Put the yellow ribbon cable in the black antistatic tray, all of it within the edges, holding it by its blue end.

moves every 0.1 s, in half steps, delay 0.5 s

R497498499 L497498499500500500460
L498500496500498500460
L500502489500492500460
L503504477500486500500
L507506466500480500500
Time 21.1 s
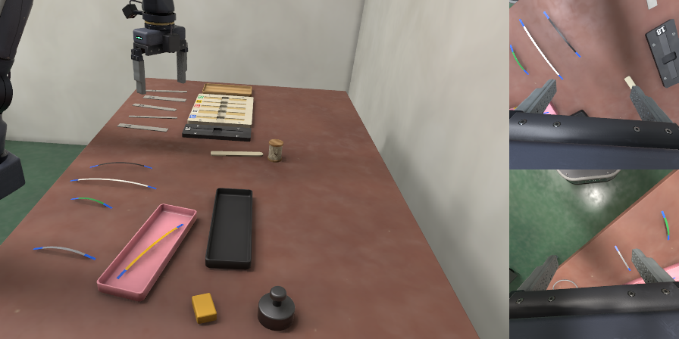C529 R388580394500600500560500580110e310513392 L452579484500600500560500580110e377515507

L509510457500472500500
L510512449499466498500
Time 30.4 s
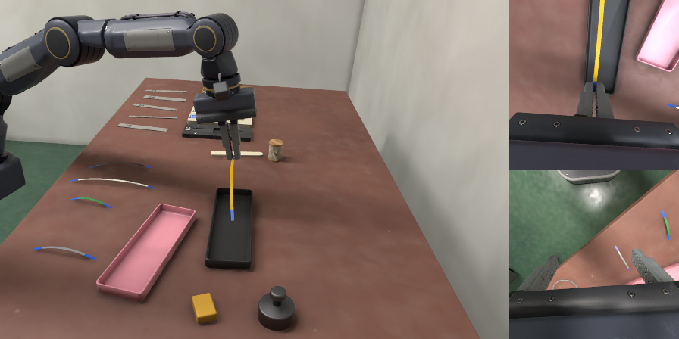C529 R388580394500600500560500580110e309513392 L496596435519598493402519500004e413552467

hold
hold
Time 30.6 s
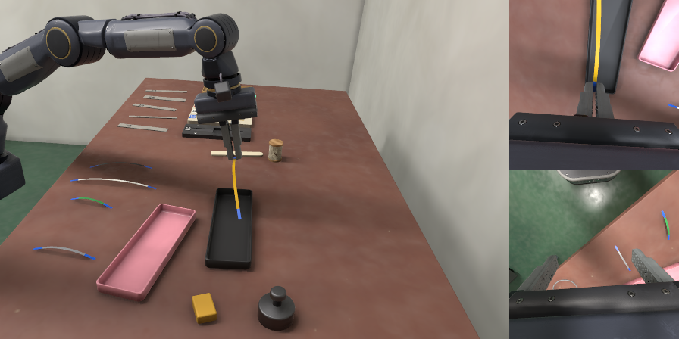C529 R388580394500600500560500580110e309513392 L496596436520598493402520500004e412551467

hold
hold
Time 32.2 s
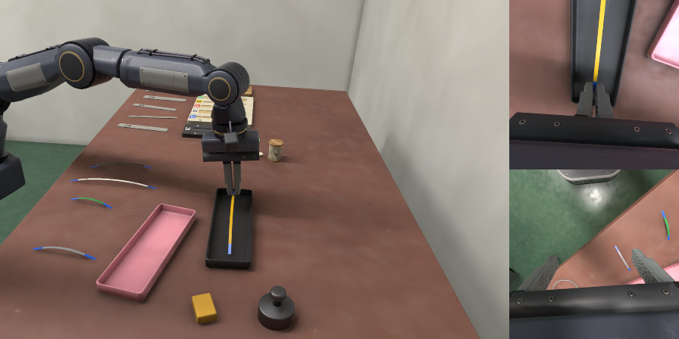C529 R388580394500600500560500580110e309513392 L497621440508600498400508500004e417563467

hold
hold
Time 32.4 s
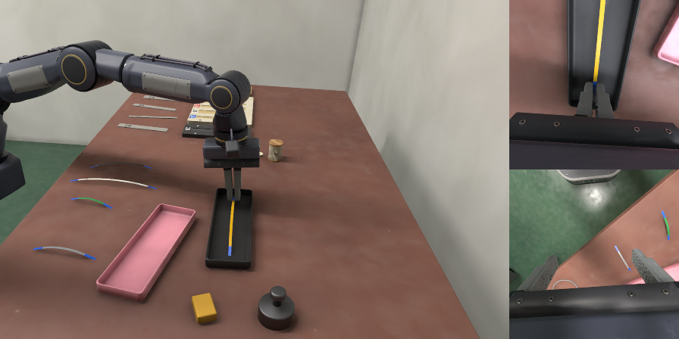C529 R388580394500600500560500580110e309513392 L497625440507600498400507501004e418564467

hold
L498496501500500500516
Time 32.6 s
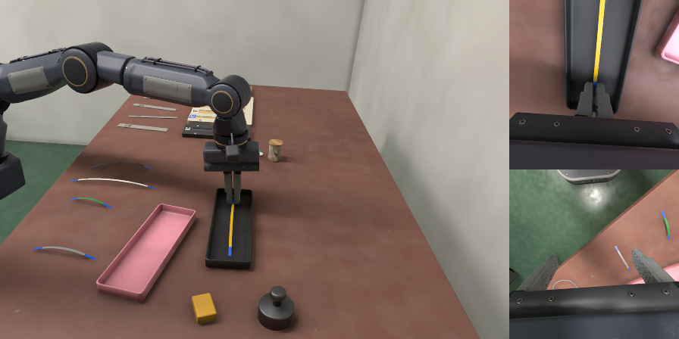C529 R388580394500600500560500580110e309513392 L496626440507600498400507501004e418564467

hold
hold
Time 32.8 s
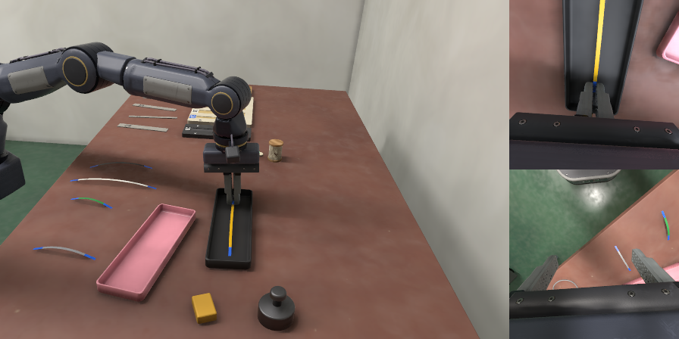C529 R388580394500600500560500580110e309513392 L496626440507600498400507501004e418564467

hold
hold
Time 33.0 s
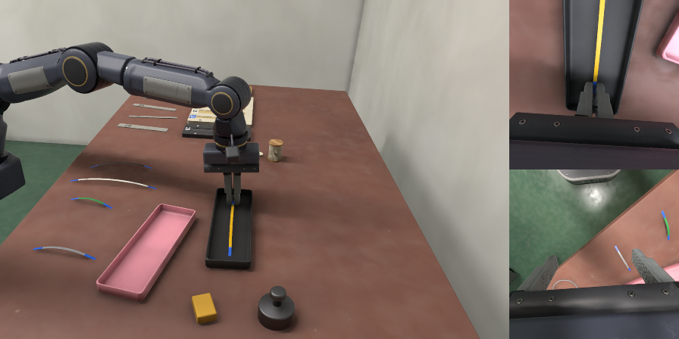C529 R388580394500600500560500580110e309513392 L496626440507600498400507501004e418564467

hold
L496492500
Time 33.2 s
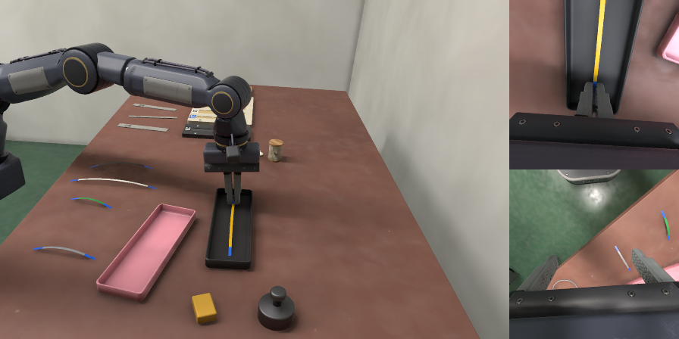C529 R388580394500600500560500580110e309513392 L497626440507600498400507500007e418565467

L496480500
L496460500499500498500
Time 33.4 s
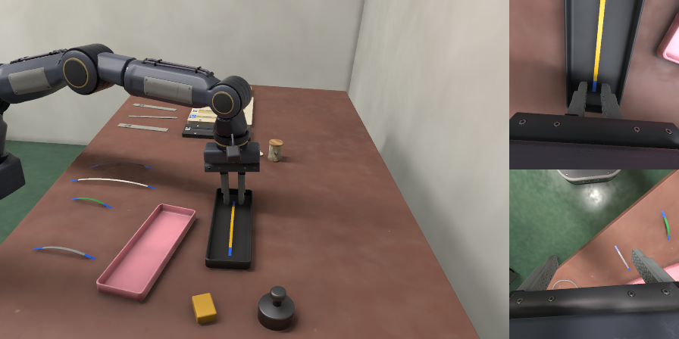C529 R388580394500600500560500580110e309513392 L497626440507600498400507500020e418565467

L495440502498500496500
L483426506499500498500
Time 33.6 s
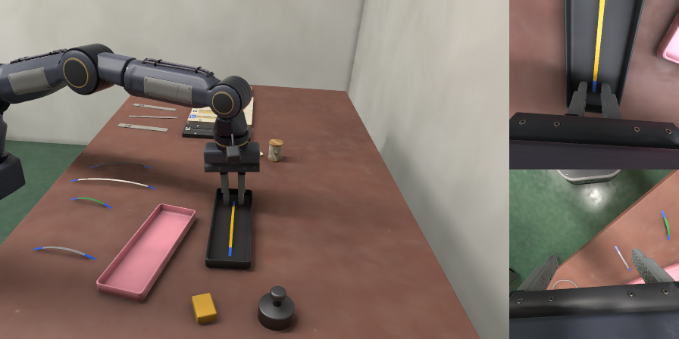C529 R388580394500600500560500580110e309513392 L497626440507600498400507500020e418565467

L467420510502500505500
L457426512505500511500
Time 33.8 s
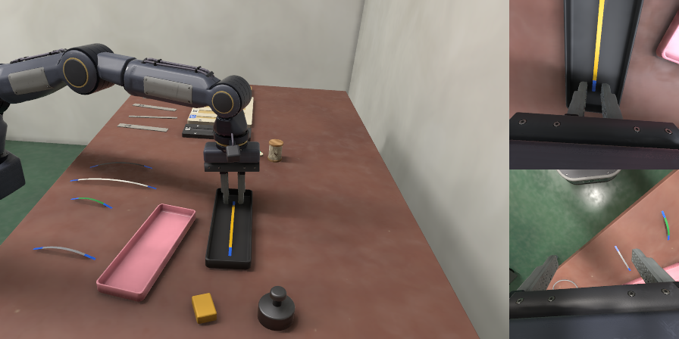C529 R388580394500600500560500580110e309513392 L497624440507600498400507500020e418565467

L453436517505500511500
L456452515504500509500
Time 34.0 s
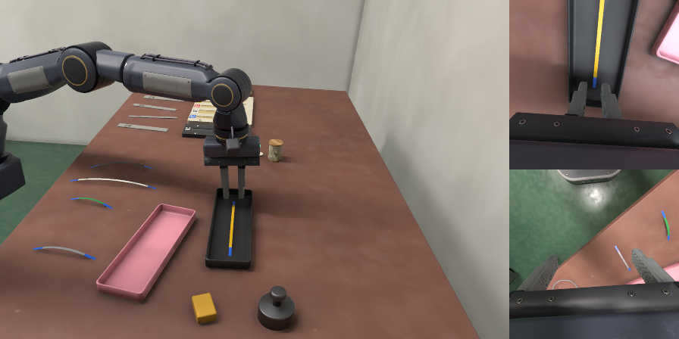C529 R388580394500600500560500580110e309513392 L496619440508600497400508500020e417562467

L466462511
L479480507
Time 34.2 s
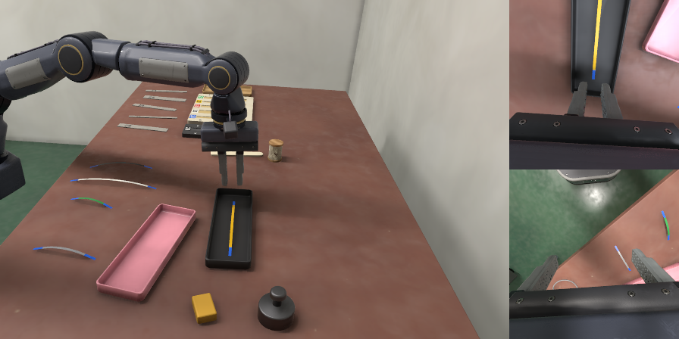C529 R388580394500600500560500580110e309513392 L494611441507600498400507501020e415557468

L488490503
hold
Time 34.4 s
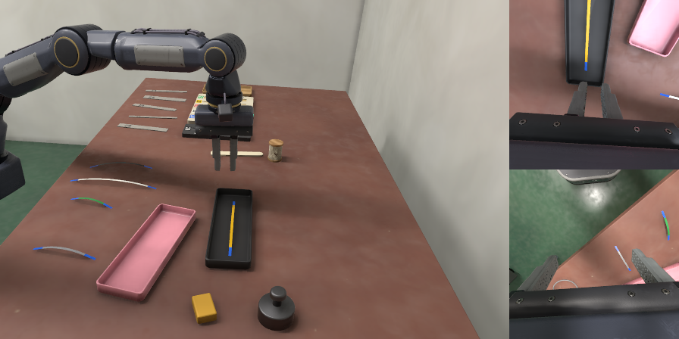C529 R388581394500600500560500580110e309513392 L489604443502600499400502501020e414553469

hold
hold
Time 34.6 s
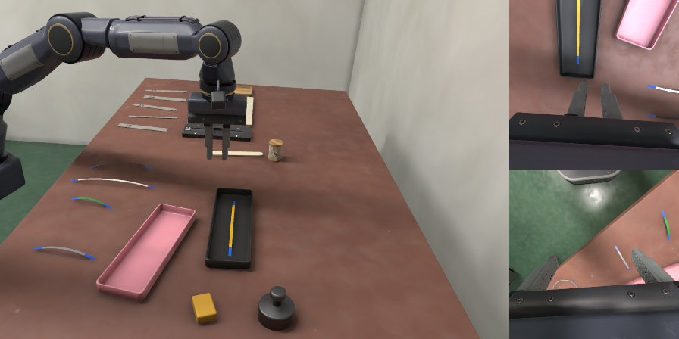C529 R388580394500600500560500580110e310513392 L486600444500600500400500501020e412548470

hold
hold
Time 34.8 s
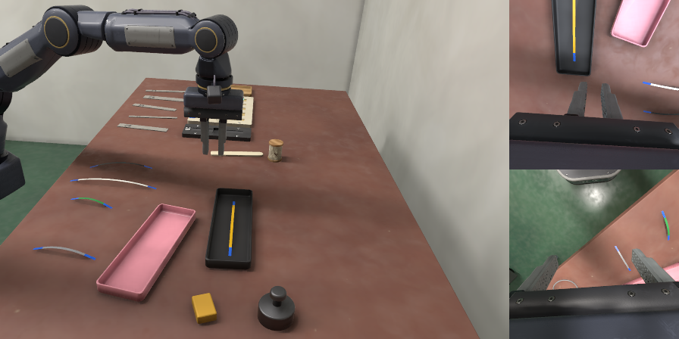C529 R388580394500600500560500580110e310513392 L485599444500600500400500501020e410546470

hold
hold
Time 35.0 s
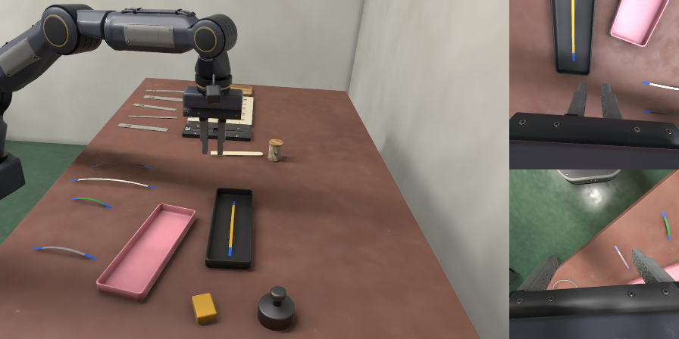C529 R388580394500600500560500580110e310513392 L485599444500600500400500501020e410546470

hold
hold
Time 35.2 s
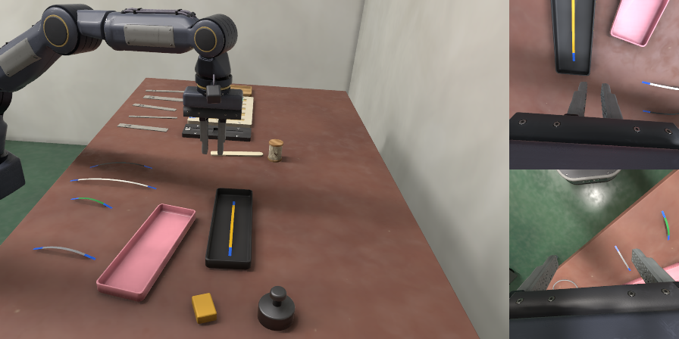C529 R388580394500600500560500580110e310513392 L485599444500600500400500501020e410546470

hold
hold
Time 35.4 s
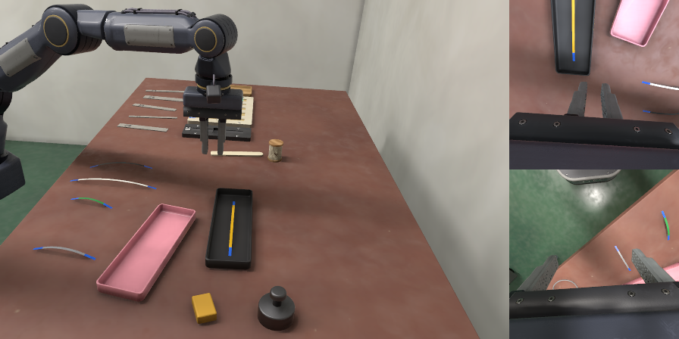C529 R388580394500600500560500580110e310513392 L485599444500600500400500501020e411546470

hold
hold
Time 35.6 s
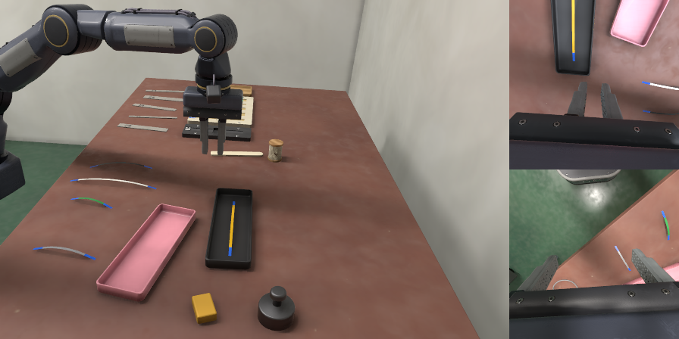C529 R388580394500600500560500580110e309513392 L485599444500600500400500501020e411546470

done
